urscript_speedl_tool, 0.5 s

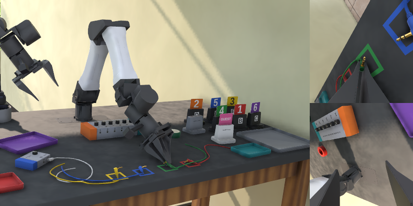R -327 290 1318, 55 80 23, -71 60 -37, 75. L 66 418 1103, 69 62 -38, -54 79 30, 6. Camera 434, 2 22 97, 100 -8 0

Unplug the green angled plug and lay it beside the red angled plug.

speedl(in_tool([0.000, 0.000, 0.000, 0.00, 0.00, 0.00]), a=5) # right
rq_move(1) # right
speedl(in_tool([0.003, -0.003, 0.006, 0.04, 0.01, -0.02]), a=5) # left
rq_move(249) # left
